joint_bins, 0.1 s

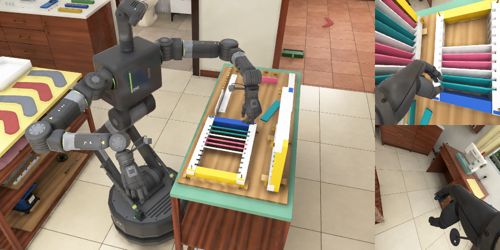R joints 62 77 -64 118 49 -73 66, 455 -390 140, 0 0 -100, 93 -37 0, 50, tips 15 14 124, 24 79 126, 6 80 126, -10 40 66, -21 39 59. L joints 88 45 -84 84 87 -82 10, 508 249 148, -42 20 -89, -77 44 46, 12, tips 15 -33 124, 24 -60 126, 6 -62 125, -10 -40 64, -22 -40 57. Torso joints 296. Base. Camera 1181 -907 1171, -52 58 -63, 76 65 -3

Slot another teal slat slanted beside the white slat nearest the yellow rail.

128 128 128 128 128 128 128 133 128 128 128 128 128 128 128 128 128 128 128 128 128 128 128 126 140 130 135 124 134 136 61 128 128 128 128 128 128 128 128 128 128 128 129 128 128 129 128 128 128 128
